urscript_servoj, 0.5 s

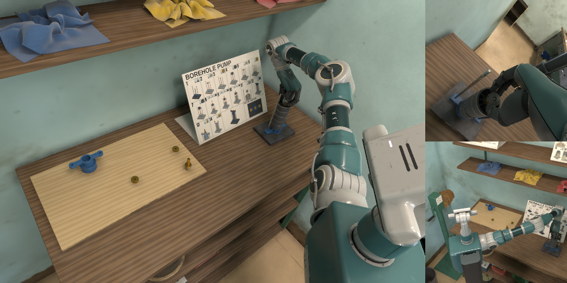R joints 11 106 -47 46 -67 111 -24, 125 -730 189, 1 0 -100, -83 56 -1, 23, tips 15 28 123, 23 65 124, 6 67 125, -10 40 65, -21 40 58. Torso joints 767. Base. Camera 340 260 886, 4 -69 -72, -98 -18 12
servoj([0.1992, 1.8467, -0.8290, 0.7994, -1.1769, 1.9393, -0.4127])
rq_move(194)
set_thumb([0.015, 0.028, 0.123])
set_index([0.023, 0.065, 0.124])
set_middle([0.006, 0.067, 0.125])
set_ring([-0.010, 0.040, 0.065])
set_little([-0.021, 0.040, 0.058])
set_torso([0.767])
set_base([0.000, 0.000, 0.0000])

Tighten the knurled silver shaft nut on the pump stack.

servoj([0.3307, 2.1605, -1.1070, 1.4524, -1.4480, 1.3573, -0.9712])
rq_move(237)
set_thumb([0.015, 0.033, 0.123])
set_index([0.023, 0.065, 0.125])
set_middle([0.006, 0.063, 0.124])
set_ring([-0.010, 0.040, 0.061])
set_little([-0.020, 0.039, 0.056])
